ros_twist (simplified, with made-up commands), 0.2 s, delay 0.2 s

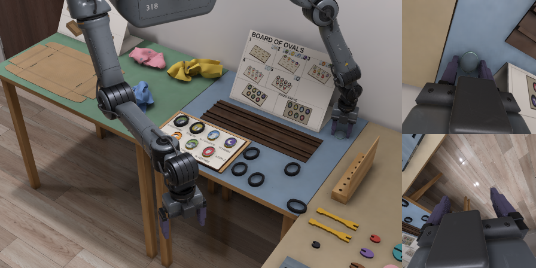R 537 -183 247, 0 0 -100, 0 -100 0, 94. L 173 651 12, -1 0 -100, -71 -71 0, 48. Base. Camera 1437 -554 1361, -70 33 -63, 43 90 0

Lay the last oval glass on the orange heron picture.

right_twist: {linear: {x: 0.000, y: 0.000, z: 0.000}, angular: {x: 0.00, y: 0.00, z: 0.00}}
right_gripper: {position: 0.094}
left_twist: {linear: {x: 0.000, y: 0.000, z: 0.000}, angular: {x: 0.00, y: 0.00, z: 0.00}}
left_gripper: {position: 0.034}
cmd_vel: {linear: {x: 0.000, y: 0.000}, angular: {z: 0.00}}
